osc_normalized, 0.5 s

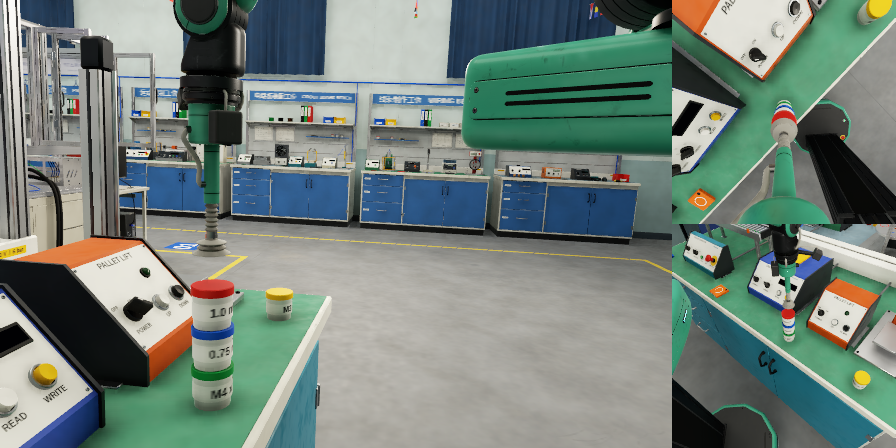R 391 321 188, 0 0 -100, 1 -100 0, 40. Camera -175 566 320, 79 -60 -15, -60 -80 4

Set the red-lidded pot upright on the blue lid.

[-0.002, 0.001, 0.373, 0.000, 0.000, 0.000, -1.00]
